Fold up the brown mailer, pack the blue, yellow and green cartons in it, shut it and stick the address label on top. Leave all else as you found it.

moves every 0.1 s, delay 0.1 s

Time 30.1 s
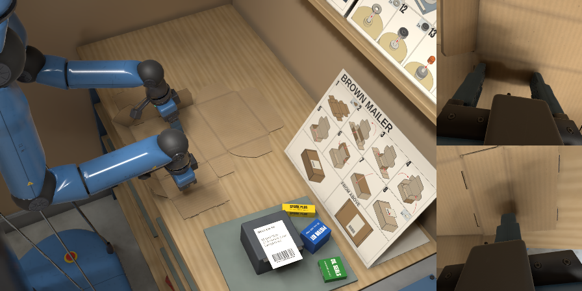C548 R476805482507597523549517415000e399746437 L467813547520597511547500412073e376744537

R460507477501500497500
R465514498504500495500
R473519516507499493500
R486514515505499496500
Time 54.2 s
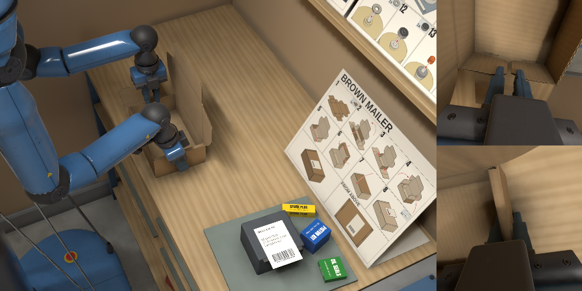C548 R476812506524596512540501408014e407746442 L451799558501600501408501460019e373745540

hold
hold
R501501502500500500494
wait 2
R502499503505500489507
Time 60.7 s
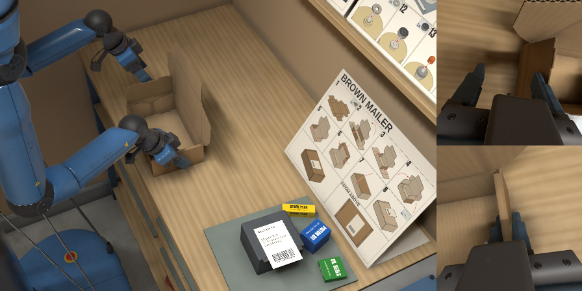C548 R478810508552583522539500408013e400746433 L449783568546588512536494407075e349746532

L510515481503498501500
L508520483
L507522485
L507522486499500501491
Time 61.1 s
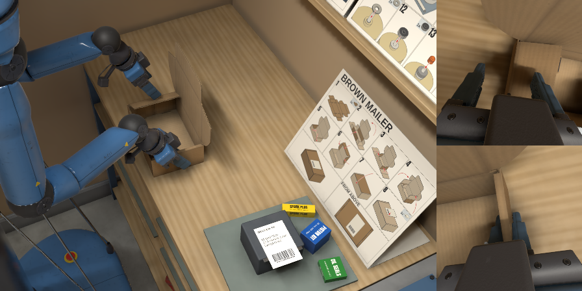C548 R478810508552583521538500407013e400746433 L453789560543588519539501408074e349746534

L505522488
L503522492499500501500
L501523497499500502500
L500522500499500503491
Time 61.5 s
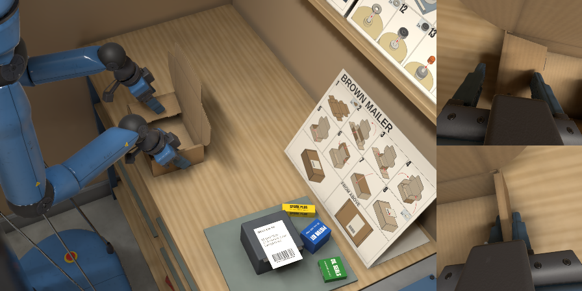C548 R478810508552583522538500408013e400746433 L455798555542589518539500408066e351746535

L499521503498500504500
L498519505498500505491
L496517505497500507500
L495515504497501508491
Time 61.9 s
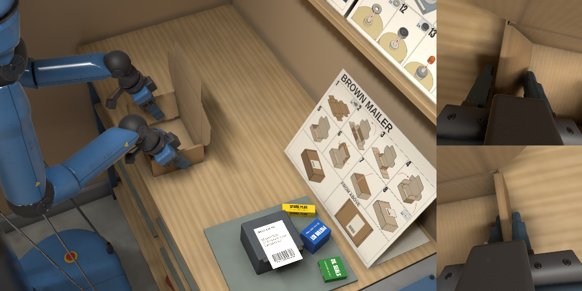C548 R478810508552583522538500408013e400746433 L454808556536592515540500408049e355746536

L496509505498500505500
L497503506499500502491
L497500505
L497499506501500501491
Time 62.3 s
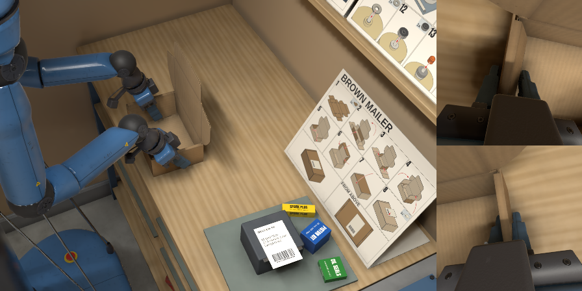C548 R478810509552583522539500408013e400746433 L453811557530595512539499408032e357746536

hold
L499500503502500500491
hold
L500500501502500501491
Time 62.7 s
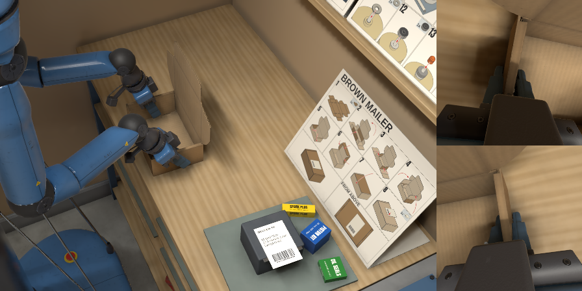C548 R477810509552583522539500408013e400746433 L452811559531594512539499408018e357746536

hold
L500500500501500500493
hold
hold
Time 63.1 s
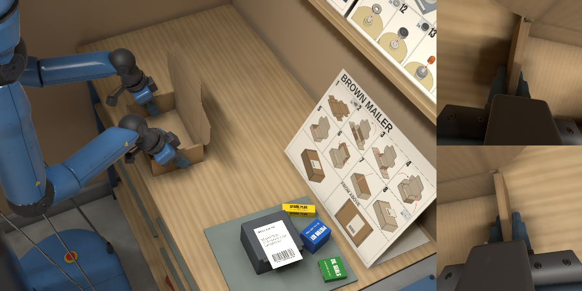C548 R478810508552582522539500408013e400746433 L452811559530594513539500408013e357746536

L502500500504500491497
L503499500508500483500
L502499499509500481507
R501503498 L502499499508500481500
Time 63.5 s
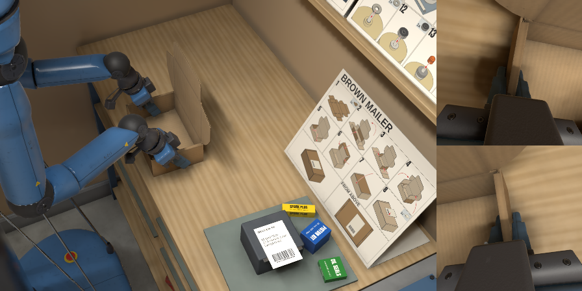C548 R478810508552582523539500408013e400746432 L453810559540590518539501408014e352746535

L501504499505500487500
L500509499502501493507
hold
L498510499
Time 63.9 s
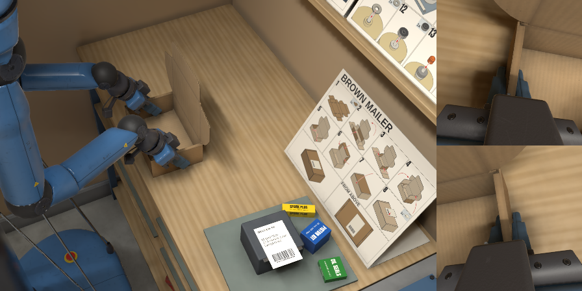C548 R477810508552582523540500408013e400746432 L454810559554581524540500408014e345745534

hold
hold
L498503499502501496514
L498498499
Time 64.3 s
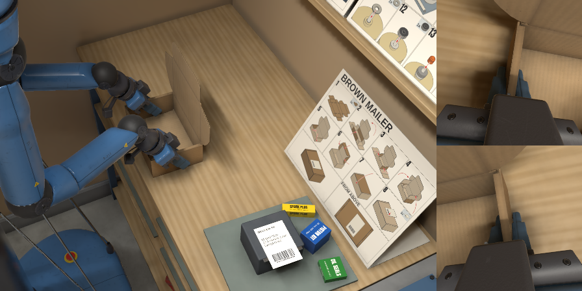C548 R477810508552583523540500408013e400746432 L454810559554581523540500408014e345745534

L499498500
L499495500501500498500
L491480496498500503500
L483463493496500509497
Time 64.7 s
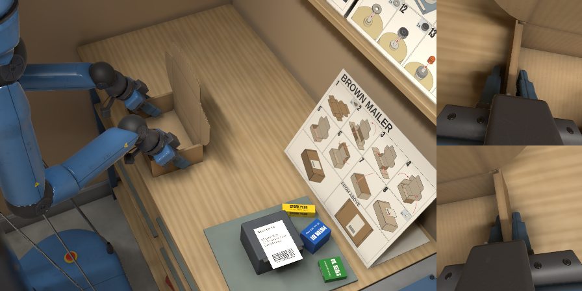C548 R477810508552583522539500408013e400746432 L453808559555580524539500408028e343745534

L479455493493500511500
L480457497489502511500
L487472507482505507500
L495486517476508502497
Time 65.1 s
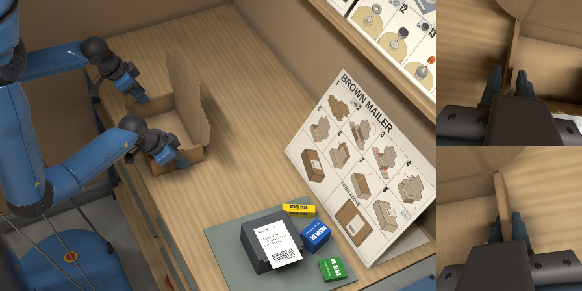C548 R477810508552583522539500408013e400746433 L444789557543590511537493407025e343745532

L498491523472509498500
L499491525469510497497
L500490527467511496500
L502489528467511496497
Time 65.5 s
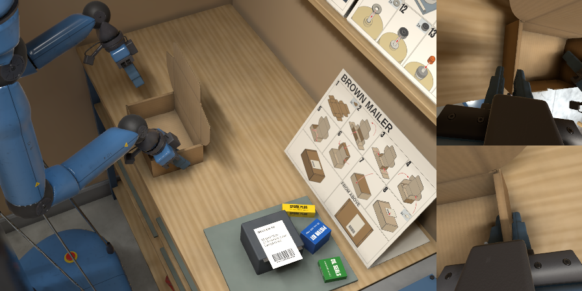C548 R477810508552583522539500408013e400746432 L443786565543586471526458413019e355746533

L511490526470508498500
L524493522474505499497
L532495518478503500500
L530497515482502501497
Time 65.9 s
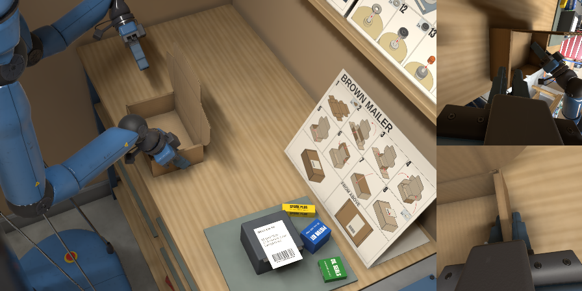C548 R478810508552583522539500408013e400746432 L448781576541561432513422439013e373743554

L525498513485501501500
L523498512486501501497
L524498506487501500500
L527498489489500500497
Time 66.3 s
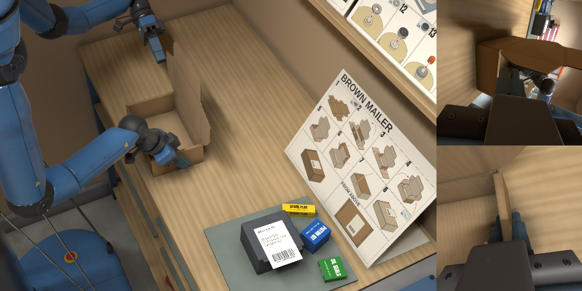C548 R478810508552583522539500408013e400746433 L460780582538541417512409460003e388733572

L522499475492500501500
L500499475496498501500
L480500481499496500500
L472503483500494500500
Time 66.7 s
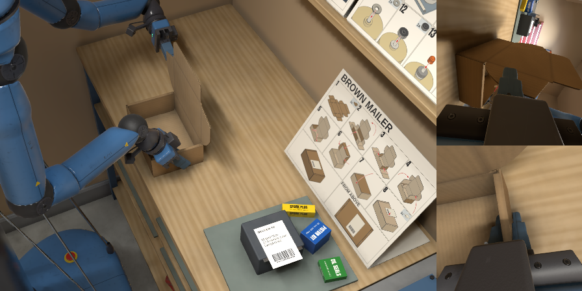C548 R478810508552583522539500408013e400746432 L467779575538531413513405472000e393731572

L475507482500491500500
L484510477500487500500
L494508472500483500500
L503501470500479500500
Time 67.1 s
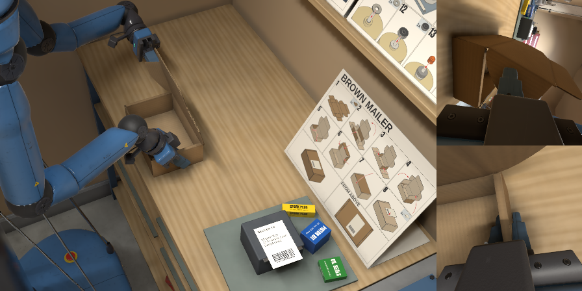C548 R477810508552582523540500408013e400746432 L457781568550531419516405473000e377742557

L510496470500477500500
L516494472499477500500
L520495476499477499500
L526497482500479499500
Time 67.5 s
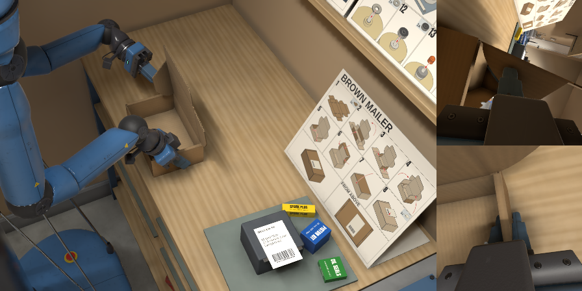C548 R478810508552582523539501408013e400746432 L461780556574532440525405480000e360746538

L527499488500482500500
L516499495500490500500
L499501501500500500500
L479502508500514500500
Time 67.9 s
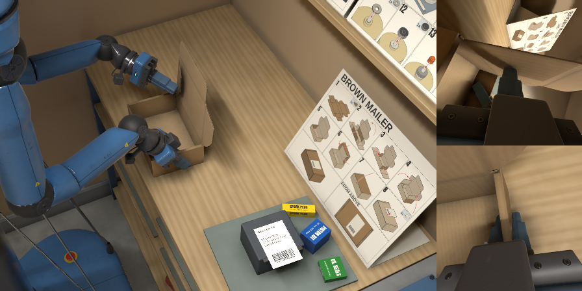C548 R478810508552583521538500407013e400746433 L471780550586532460529405486000e353746533

L467503518500525500500
L472503531500529500500
R500502500501500498515 L482502536503528500500
L485500527512524499500
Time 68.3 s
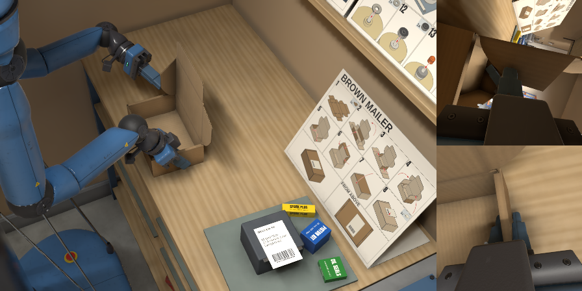C548 R478810508552583522538500408013e400746433 L460781557570531436523405479000e363746541

L483498512521519497500
L482497500527515496500
L483497495529513495500
L484496495530512495500
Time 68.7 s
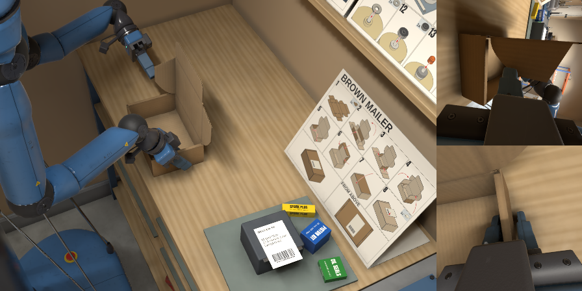C548 R478809508553582522539500408028e400746432 L452780564550552431507418444000e367745546

L487496497526510496500
L493498498514506497500
R498499498500500500500 L498500500504502499500
R491485496499500503500
